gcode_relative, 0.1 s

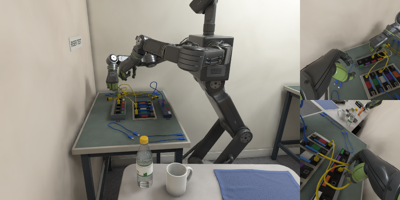R 579 -90 136, -6 -1 -100, 3 100 -1, 18, tips 15 23 124, 16 68 125, 6 44 74, -10 40 66, -21 39 59. L 494 106 285, -13 -42 -90, -99 -1 15, 28, tips 14 -25 125, 24 -68 126, 7 -68 125, -10 -40 66, -21 -39 60. Base. Camera 500 1186 553, -10 -93 -35, -99 11 -1

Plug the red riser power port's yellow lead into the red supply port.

T1 G91 G1 X2.9 Y-4.0 Z20.1 A0.0 B0.0 C0.0 S16.8
T2 G91 G1 X0.0 Y0.0 Z0.0 A0.0 B0.0 C0.0 S28.7
